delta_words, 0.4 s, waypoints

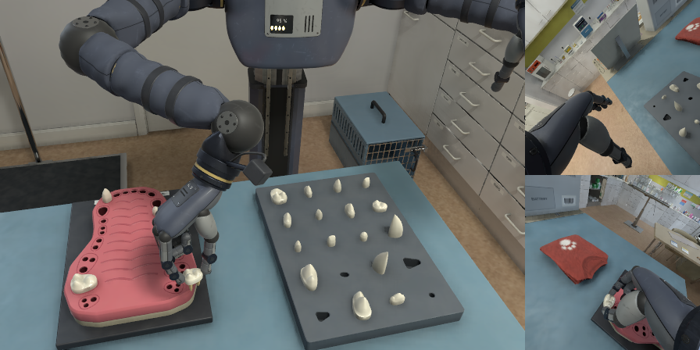R -92 553 459, 11 97 -23, -90 0 -44, 13, tips 15 26 124, 15 65 125, 6 44 66, -10 42 59, -21 40 54. L 383 358 621, 0 100 0, -8 0 100, 96, tips 15 12 123, 21 -106 124, 4 -106 125, -13 -107 122, -28 -104 102. Base. Camera 682, 1 63 78, 100 -2 0

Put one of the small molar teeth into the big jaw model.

R left 116 down 1 away 1 tipaway 0 close 13t501505499i501495499m500501499r500499500l500501499 L near 1 B500500500
